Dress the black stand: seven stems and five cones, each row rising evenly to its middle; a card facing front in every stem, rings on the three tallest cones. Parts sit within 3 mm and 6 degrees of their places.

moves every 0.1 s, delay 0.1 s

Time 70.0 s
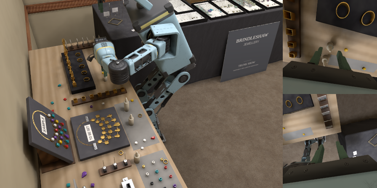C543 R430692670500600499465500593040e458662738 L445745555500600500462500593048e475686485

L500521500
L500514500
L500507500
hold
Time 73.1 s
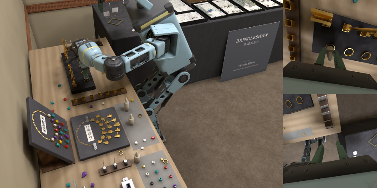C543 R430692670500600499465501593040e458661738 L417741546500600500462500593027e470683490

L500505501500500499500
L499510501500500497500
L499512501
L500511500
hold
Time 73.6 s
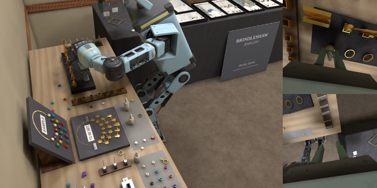C543 R430692670500600499465501593040e458661738 L417745546503600500462501593027e469685491

L500502500
hold
hold
L500500500500500500521
L500497500
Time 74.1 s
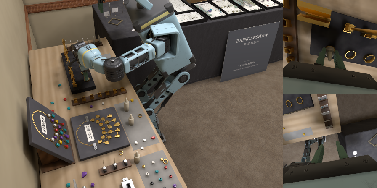C543 R430692670500600499465501593040e458661738 L417745546502600500462501593027e469686491

L500485500
L501471500
L505461496e505480494
L512459490e511478489
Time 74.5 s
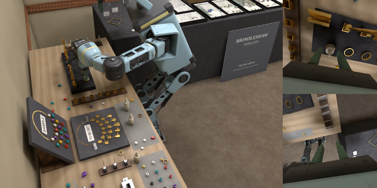C543 R430692670500600499465501593040e458662738 L417737546502600500462501593048e470680490

L524468480e523484479
L534481470e534493471
L540492464500500500500e543498467
L543496463
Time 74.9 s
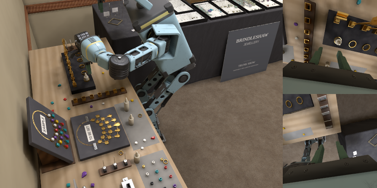C543 R430692670500600499465501593040e458661738 L427726538502600500462501593048e479676482

L544497463
L543498464500500500500
L543497463
L544496463
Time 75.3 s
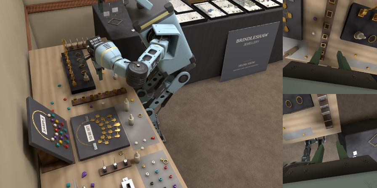C543 R430692670500600499465501593040e458661738 L448724520501600500462500593048e507678468

L544496463
L543497463
L543497463500500500500
L542497464
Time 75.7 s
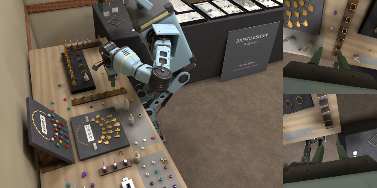C543 R430692670500600499465501593040e458661738 L464723506501600501462500593048e528679464

L539499467499500500500
L533504472e546507509
L520512482e530507507
L509518492e515505504
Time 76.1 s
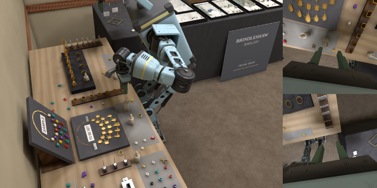C543 R430692670500600499465501593040e458662738 L482724491500600500462500593048e555682468

L503516497
L501511499
L500505500
L500503500
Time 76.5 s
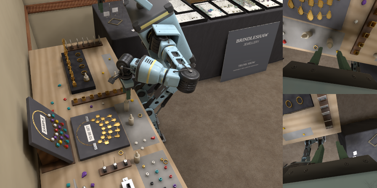C543 R430692670500600499465501593040e458662738 L484729490500600500463500593048e557683469

hold
hold
hold
L499510499
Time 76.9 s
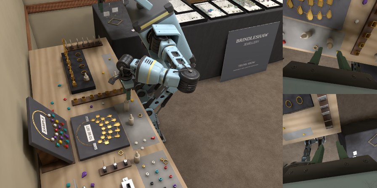C543 R430692670500600499465500593040e458662738 L484730490500600500462500593048e557683469

L498520498
L498528498
L498530499
L499525499
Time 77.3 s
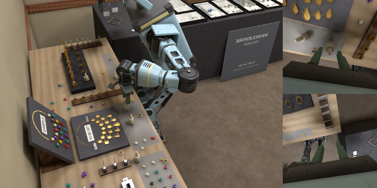C543 R430692670500600499465500593040e458662738 L483741489500600500462500593048e557682469

L500517500
L500508500
L500502500
hold
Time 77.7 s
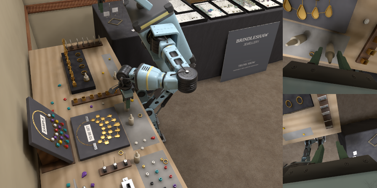C543 R430692670500600499465500593040e458662738 L483745489500600500462500593048e556682469

L500500500500500500460
L500500500500500500460
L500500500500500500460
hold
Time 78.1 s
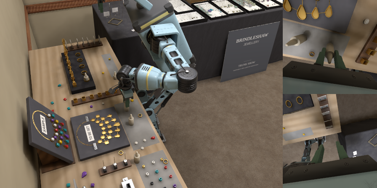C543 R430692670500600499465501593040e458662738 L483745489500600500462500593027e556682469

hold
hold
L499489502
L496477505
L488468514
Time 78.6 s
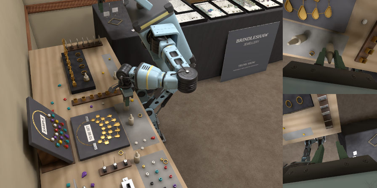C543 R430692670500600499465500593040e458662738 L482742490500600500462500593027e556682469

L479464523
L475463528500500500500
L474464529
L474468530
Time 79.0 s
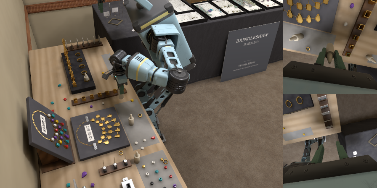C543 R430692670500600499465500593040e458662738 L474727500500600500462500593027e545681465

L474475531e451489498
Re502498501 L470488534e449488502
L466500538e445490506
L465505541e443493510
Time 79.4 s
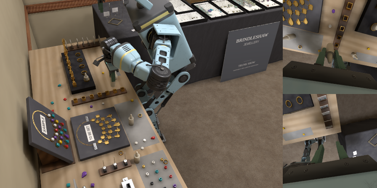C543 R430692670500600500464500593040e458661738 L459719516500600500462501593027e516676466

L464505542
L464506542
L464506542
L465506541501500501500
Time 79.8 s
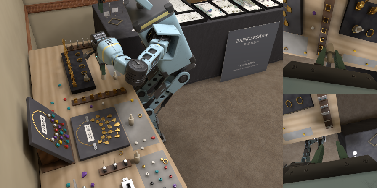C543 R430692670500600500465500593040e458661738 L444721534500600499462501593027e491674474

L465505541e455497529
L464505541e456496534
L464505541e459499536
L465505541e462500539
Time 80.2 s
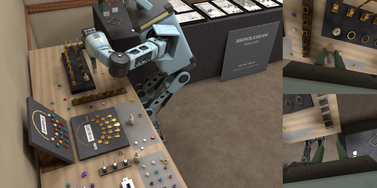C543 R430692670500600499465500594040e458661738 L428723552500600500462500593027e472673488

L465507541e466502539
L464505541e468502543
L465506541e471502545
L467505539
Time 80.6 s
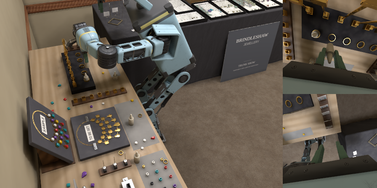C543 R430692670500600499465500593040e458661738 L413725570500600500462500593027e457674507

L470507534
L479511523
L488516512
L495514504
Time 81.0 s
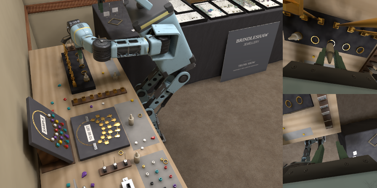C543 R430692670500600499464500593040e458661738 L403730580500600500462500593027e451677520

L499509501
L500505500
L500503499
hold
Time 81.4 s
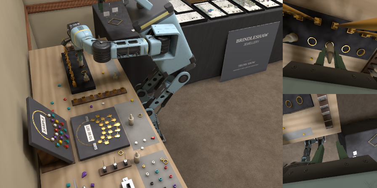C543 R430692670500600499465500593040e458661738 L403733581499600500462500593027e451679521

hold
hold
L501505500500500498500
L501510500500500497500
L501512500
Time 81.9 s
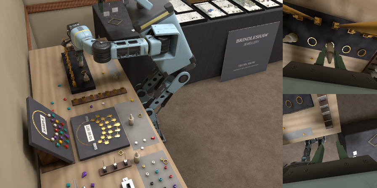C543 R430692670500600499465501593040e458661738 L403735581502600500462501593027e451680521

L500510500
L500506500
hold
hold
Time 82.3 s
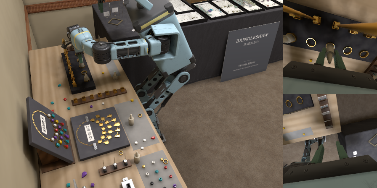C543 R431692670500600499465500593040e458661738 L403737581502600500462501593027e451681521

hold
L500502500500500500521
L501498500
L501485500
L500471500e500482501
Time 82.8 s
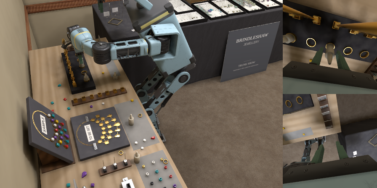C543 R430692670500600499465501593040e458661738 L403737581502600500462501593048e451681521

L501461497e502476498
L504457492e505477492
L510466480e509482481
L517481469
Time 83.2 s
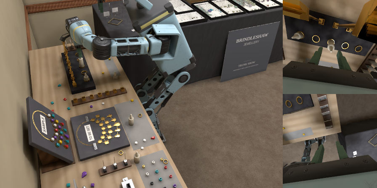C543 R430692670500600499465501593040e458661738 L405720578501600500462501593048e453671517

L522493459
L525501454
L526503452
L527503452e532502457
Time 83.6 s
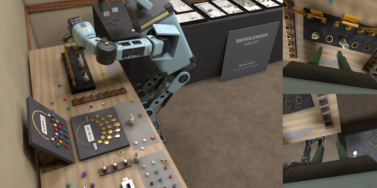C543 R430692670500600499464501593040e458661738 L415718560501600500462501593048e464672498

L527503452e535503459
L526504452e537505462
L526504453e539503466
L526503453
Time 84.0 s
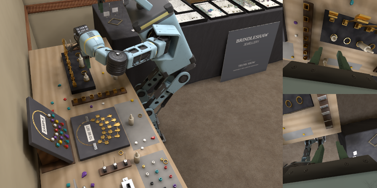C543 R430692670500600499465501594040e458661738 L426719540501600500462500593048e480673482

L526504453
L526504453
L526503452
L527503452
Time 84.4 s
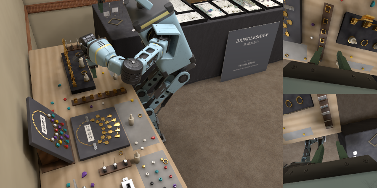C543 R430692670500600499464501593040e458661738 L436720522502600500462500593048e494675473

L527503452
L526503453
L526504452499500500500
L526504452
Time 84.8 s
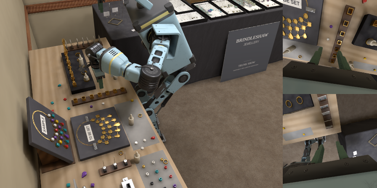C543 R430692670500600499465501593040e458661738 L449722499502600501462500593048e520679465

L527503452
L527503452500500500500
L526503453
L526503453
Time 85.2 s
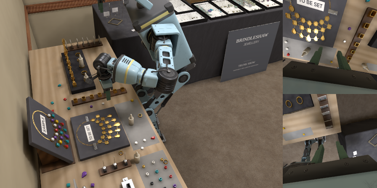C543 R430692670500600499465501593040e458661738 L460724480501600500462500593048e534680464

L527504452
L526504452e526504503
L526503452e522505503
L526503453e519504503
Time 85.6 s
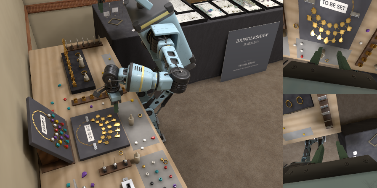C543 R430692670500600499465501594040e458661738 L473726457501600501462500593048e549681466

L526503453e516502503
L527504452e512501503
L527503452e509502501
L526503452499500501500
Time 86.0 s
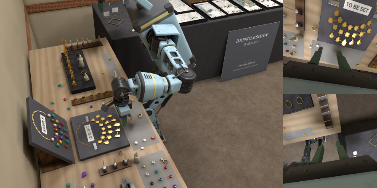C543 R430692670500600499465501593040e458661738 L484727437501600501462500593048e554682468

L526504453
L526504453
L523503457
L520504463
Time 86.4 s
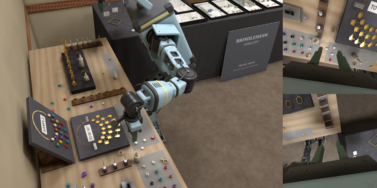C543 R430692670500600499464501593040e458661738 L496729416500600501462499593048e552682467

L512510476
L505515488
L501513495
L500508499
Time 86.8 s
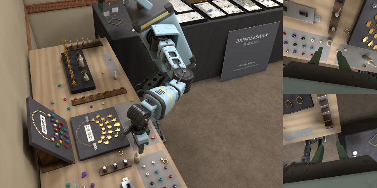C543 R430692670500600499465501593040e458661738 L501733407500600500462500593048e550682467

L500504501500500500500
L500503500
hold
hold
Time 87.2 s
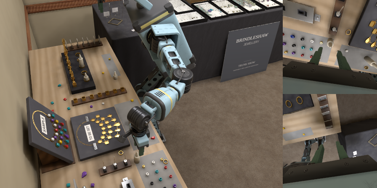C543 R430692670500600499465501593040e458661738 L501735407500600500462500593048e550682467

hold
L496502499
L493504497
L494503497
hold
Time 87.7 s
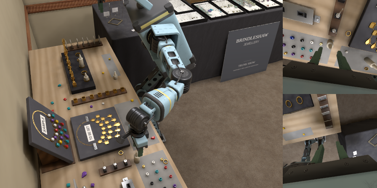C543 R430692670500600499465500593040e458661738 L499736406500600500463500593048e547682466

hold
hold
L500509500
L499519499
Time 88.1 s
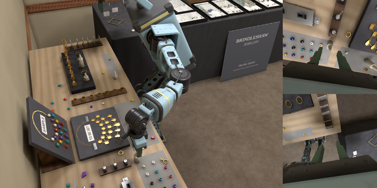C543 R430692670500600499465500593040e458661738 L499736406500600500462500593048e547682466

L498525499
L499527499
L499523500
L500515500
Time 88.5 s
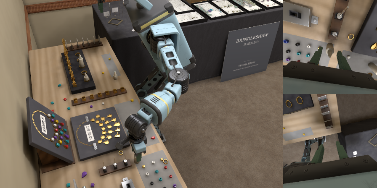C543 R430692670500600499465500593040e458661738 L498747406501600500462500593048e545683466

L500507500
hold
hold
L500500500500500501460
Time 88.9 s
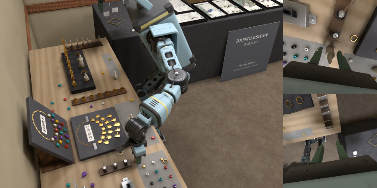C543 R430692670500600499465501593040e458661738 L498750406500600500462500593048e545683466

L500500500500500501460
L501500500500500500460
hold
hold
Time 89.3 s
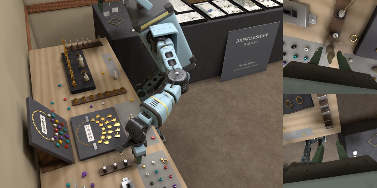C543 R430692670500600499465501593040e458661738 L498750406500600500462500593037e546683466

L500500500500500500463
hold
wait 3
L499487501
L498472502
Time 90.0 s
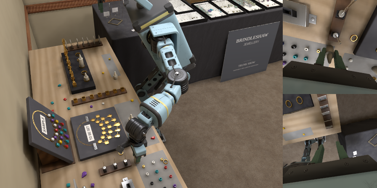C543 R430692670500600499465501593040e458661738 L498750406500600500462500593027e546683466

L494462510
L489460520
L484462530e510500501
L479467537e507501501
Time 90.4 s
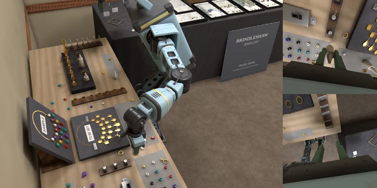C543 R430692670500600499465500593040e458661738 L495733412499600500462500593027e550681467

L477473541e504500500
L475478543e502499500
L475487545e498500499
L473494547e495500499
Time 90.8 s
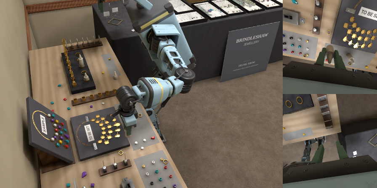C543 R430692670500600499465500593040e458661738 L485722429500600499462501593027e551681467

L473499548e492500498
L473500548
L473501549
L473501548
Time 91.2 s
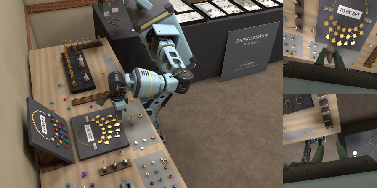C543 R430692670500600499465500593040e458661738 L473721450500600499462500593027e547681466

L473501548
L474500548
L474500547
L474500548
